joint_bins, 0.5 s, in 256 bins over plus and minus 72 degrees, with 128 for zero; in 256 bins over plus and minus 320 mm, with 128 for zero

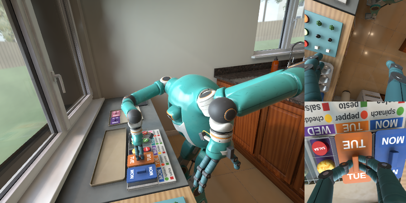R joints 103 17 -67 86 79 -94 15, 428 117 63, 0 2 -100, 27 96 2, 9, tips 0 -12 144, 12 13 146, -12 14 146. L joints 90 143 -73 130 -66 79 -168, 252 483 192, -1 2 -100, -100 -5 1, 126, tips 0 83 141, 12 -82 142, -12 -82 142. Torso joints 409. Base. Camera 551 765 604, -30 -89 -34, -93 35 -9

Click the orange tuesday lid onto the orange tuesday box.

127 128 127 127 127 129 128 0 128 128 128 128 128 128 128 128 128 128 128 128 128 128 128 128 255 128 128 128 128 128 128 128 128 128 128 128 128 128
